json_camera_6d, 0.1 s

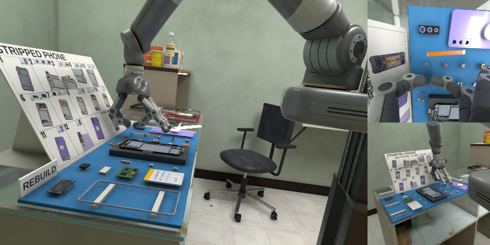R -178 14 788, -9 98 20, 99 11 -10, 7, tips 0 -17 158, 30 121 160, 0 14 160, -30 124 157. Base. Camera 240, 10 -97 -21
{"arm": {"position": [-0.178, 0.014, 0.788], "rotation": [0.116, -0.191, 0.975, 0.989, 0.111, -0.096], "gripper": 0.007, "thumb": [0.000, -0.017, 0.158], "index": [0.030, 0.121, 0.160], "middle": [0.000, 0.014, 0.160], "ring": [-0.030, 0.124, 0.157]}, "base": [0.000, 0.000, 0.000]}

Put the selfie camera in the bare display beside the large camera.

{"arm": {"position": [-0.180, 0.012, 0.806], "rotation": [0.114, -0.195, 0.974, 0.989, 0.116, -0.092], "gripper": 0.006, "thumb": [0.000, -0.016, 0.158], "index": [0.030, 0.125, 0.156], "middle": [0.000, 0.014, 0.160], "ring": [-0.030, 0.124, 0.157]}, "base": [0.000, 0.000, 0.000]}
